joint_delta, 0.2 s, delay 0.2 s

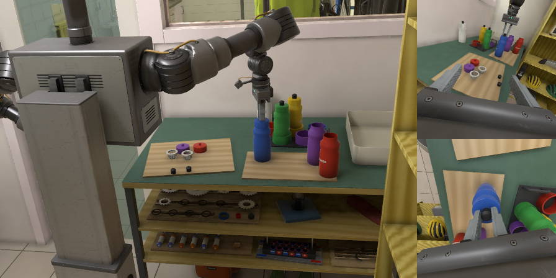R joints 106 45 -128 90 -63 11 -158, 544 -417 197, 1 0 -100, 93 36 1, 20. L joints 51 57 -117 132 35 -8 -143, 376 115 201, 50 -85 -17, -86 -51 -1, 95. Torso joints 927. Base. Camera -1025 -658 830, 87 26 -41, 25 -97 -7

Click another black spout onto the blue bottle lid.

R497500499495500505495480 L503498501500498497503500 T499 B500500500
